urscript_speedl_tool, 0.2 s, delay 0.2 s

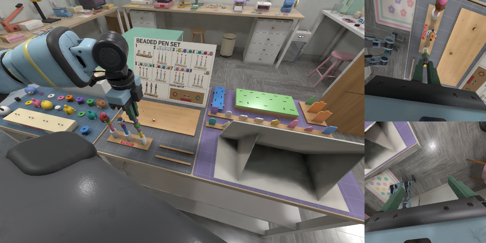R 542 163 -74, 0 100 0, 87 0 -50, 110. L -164 347 341, -1 100 -1, 23 1 97, 12. Base. Head 30 48. Camera 515, 0 74 67, 100 0 0

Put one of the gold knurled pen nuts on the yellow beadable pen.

speedl(in_tool([0.000, 0.000, 0.000, 0.00, 0.00, 0.00]), a=5) # right
rq_move(0) # right
speedl(in_tool([0.001, 0.000, 0.015, 0.00, 0.00, 0.09]), a=5) # left
rq_move(234) # left
set_base([0.000, 0.000, 0.00])
set_head([0.00, 0.00])
